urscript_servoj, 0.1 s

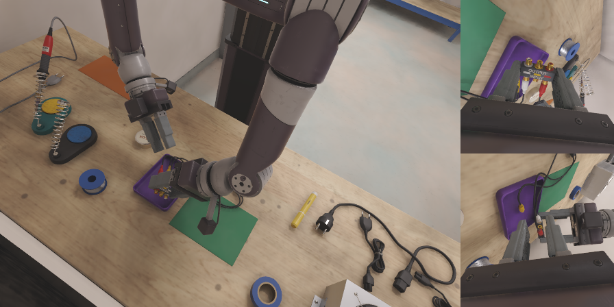R joints -11 62 41 78 128 54 -126, 456 35 83, 36 72 -59, -30 69 66, 28. L joints 9 86 2 74 79 47 127, 532 101 59, 18 -70 -70, 39 -60 70, 50. Torso joints 908. Camera 749 288 588, -58 -17 -79, -50 85 18
servoj([-0.1975, 1.0855, 0.7106, 1.3582, 2.2407, 0.9509, -2.2032]) # right
rq_move(180) # right
servoj([0.1546, 1.5049, 0.0284, 1.2959, 1.3727, 0.8176, 2.2247]) # left
rq_move(120) # left
set_torso([0.908])

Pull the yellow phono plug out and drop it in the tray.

servoj([-0.1789, 1.0608, 0.7222, 1.3830, 2.2257, 0.9580, -2.2128]) # right
rq_move(147) # left
